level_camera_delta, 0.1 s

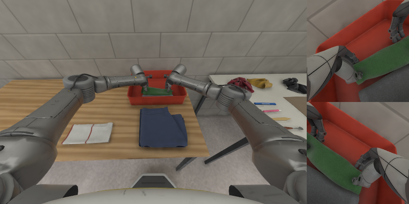R 121 591 663, -13 98 -18, -6 17 98, 34, tips 14 26 134, 25 76 136, 6 76 136, -11 76 131. L -59 591 662, 13 98 -17, -5 -17 -98, 19, tips 16 -37 133, 24 -72 135, 6 -73 135, -11 -70 131. Base. Head 0 49. Camera 642, 0 75 66, 100 0 0

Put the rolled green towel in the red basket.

R500483499503500500501t500500500i500500500m500500500r500501501 L499482499503499499502t499502501i500499499m500501500r500501500 B500500500
